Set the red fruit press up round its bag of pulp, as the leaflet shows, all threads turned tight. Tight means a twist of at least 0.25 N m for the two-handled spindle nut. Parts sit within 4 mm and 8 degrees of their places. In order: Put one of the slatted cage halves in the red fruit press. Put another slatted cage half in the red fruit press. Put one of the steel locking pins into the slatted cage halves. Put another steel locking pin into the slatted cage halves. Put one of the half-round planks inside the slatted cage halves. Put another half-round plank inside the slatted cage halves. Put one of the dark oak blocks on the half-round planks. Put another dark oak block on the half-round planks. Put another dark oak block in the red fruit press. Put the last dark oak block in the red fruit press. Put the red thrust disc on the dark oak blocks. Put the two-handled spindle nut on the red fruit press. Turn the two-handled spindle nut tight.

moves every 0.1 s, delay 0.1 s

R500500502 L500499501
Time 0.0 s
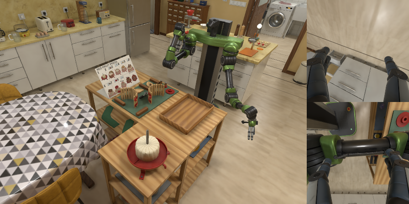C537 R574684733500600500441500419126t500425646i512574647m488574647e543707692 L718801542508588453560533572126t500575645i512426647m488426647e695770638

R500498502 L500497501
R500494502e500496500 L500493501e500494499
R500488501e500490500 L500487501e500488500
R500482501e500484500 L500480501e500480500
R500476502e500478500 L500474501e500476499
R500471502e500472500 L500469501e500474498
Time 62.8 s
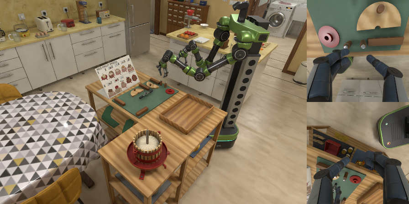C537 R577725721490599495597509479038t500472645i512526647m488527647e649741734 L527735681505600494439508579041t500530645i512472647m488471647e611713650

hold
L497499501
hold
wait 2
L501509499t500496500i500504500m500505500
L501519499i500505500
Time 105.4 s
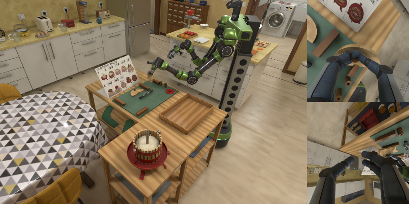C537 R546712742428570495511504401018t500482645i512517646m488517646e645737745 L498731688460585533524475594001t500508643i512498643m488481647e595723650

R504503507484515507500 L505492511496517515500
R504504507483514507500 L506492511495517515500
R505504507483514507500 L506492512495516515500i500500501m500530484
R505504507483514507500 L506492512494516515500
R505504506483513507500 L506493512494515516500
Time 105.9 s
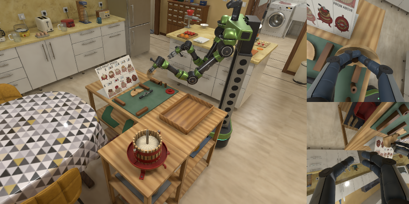C537 R547714745420560496489479403018t500482645i512517646m488517646e648739746 L500727693450577539551490586001t500508643i512498644m488481647e596724651

R505504507483513507500 L506493512494515516500
R506504507482512508500 L507493512494515516500
R506504507482512508500 L507492511493515516500
R507504507481512508500 L507492511493514517500
R507504507481511507500 L508492512493514517500
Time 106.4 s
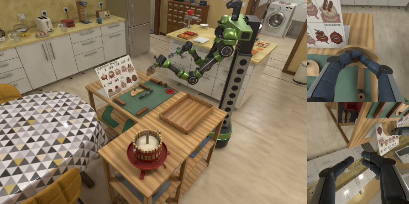C537 R549716748413549497475452416018t500482645i512517646m488517646e654741749 L502724698441568544569514571001t500508643i512498644m488481647e598726653

R508505507481511507500 L508492511493514517500t500480489i500499501m500531483
R508505507481511506500 L509493511492513517500
R509505507480510505500 L510493511492513518500
R509504508480510503500 L511493511492512518500
R510505508480510502500 L511493510492512518500
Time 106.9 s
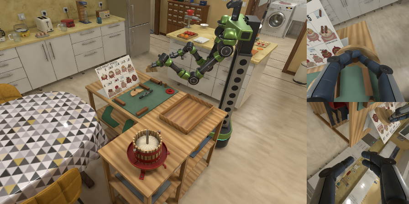C537 R552718751408540499469427439018t500482645i512517646m488517646e660742752 L505721703434556550575540553001t500508643i512498644m488482646e602728655

R510505508480510501500 L512493510491511518500
R510505508479510500500 L513493510491511518500i500498502
R510504508479510500500 L516495509490511518500
R510504508479510500500 L517495508490511517500
R510505508480510501500 L519496508489511517500
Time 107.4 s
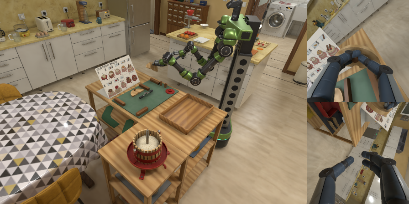C537 R556720754408539501463412471018t500482645i512517646m488517646e663743754 L510719707429544555567566533001t500508643i512498644m488482646e608732657

R510505507481510501500 L519496507489510516500
R507503504486507501500 L515497505492507511500m500532482
hold
hold
hold
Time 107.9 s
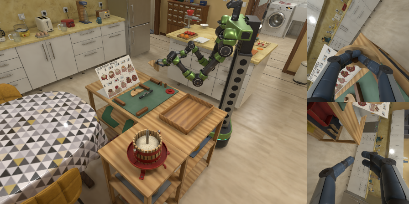C537 R559722757408538503462408495018t500482645i512517646m488517646e666744755 L516717710428539558557580517001t500508643i512498645m488482646e613734658

hold
hold
L501499499
Li500497501
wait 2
R504501502493503500500 L510499501495504506500
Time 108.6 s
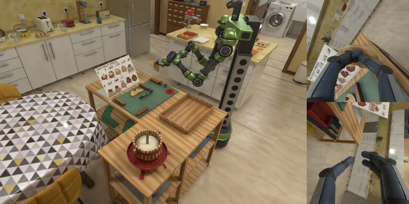C537 R559722757408538503462408495018t500482645i512517646m488517646e666744755 L516718710429539558557580517001t500508643i512498644m488482646e613734658

R507503505486507501500 L518498503491507511500t500481490i500496502
R510505507481510501500 L526498505487510515500
R511505508480510501500 L528498505487510515500
R510504508479510501500 L528499504486510515500
R510505507479510501500 L527500504486510515500
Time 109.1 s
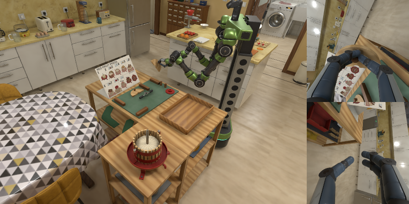C537 R562723759408538505463409520018t500482645i512517646m488517646e671744756 L525717711429535561543590498001t500508643i512498644m488482646e621738658

R509504507479510500500 L525499505486510516500
R509504507480510498500 L522498507486510516500
R509504507480511497500 L518496508486510515500
R509504506480511496500 L514494510485510514500
R509504506480511496500 L512492511484510513500
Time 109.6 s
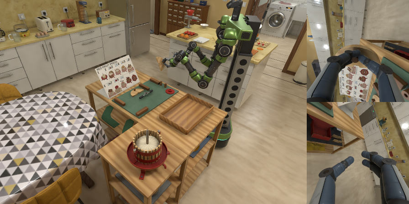C537 R566726762410542507468421553018t500482645i512517646m488517646e675744756 L534717714431532565519594473001t500508643i512498644m488482646e628740659

R509503505480511495500 L512491512484509513500
R510503505481511495500 L512491512484509513500
R510502504481511495500 L512491512483510513500
R509503504482512495500 L511492512483511512500
R508503504482512494500 L511491512483511511500
